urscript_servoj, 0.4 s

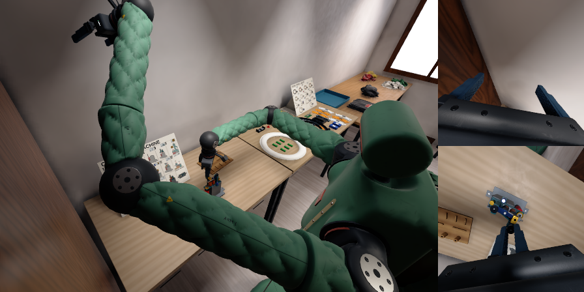R joints 79 43 -82 119 -97 94 57, 662 -115 184, 0 0 -100, -30 95 0, 14. L joints 109 18 -67 71 42 -90 37, 1007 77 787, 87 18 -47, 7 -97 -24, 110. Torso joints 747. Base. Camera 297 570 950, 33 -73 -60, -89 -46 6
servoj([1.3827, 0.7534, -1.4238, 2.0781, -1.6958, 1.6488, 0.9991]) # right
rq_move(222) # right
servoj([1.8968, 0.3204, -1.1638, 1.2384, 0.7368, -1.5673, 0.6472]) # left
rq_move(0) # left
set_torso([0.747])
set_base([0.000, 0.000, 0.0000])

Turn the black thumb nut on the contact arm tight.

servoj([1.3537, 0.7481, -1.3901, 2.0770, -1.7085, 1.6739, 1.8642]) # right
rq_move(231) # right
servoj([1.8961, 0.3213, -1.1637, 1.2399, 0.7366, -1.5674, 0.6480]) # left
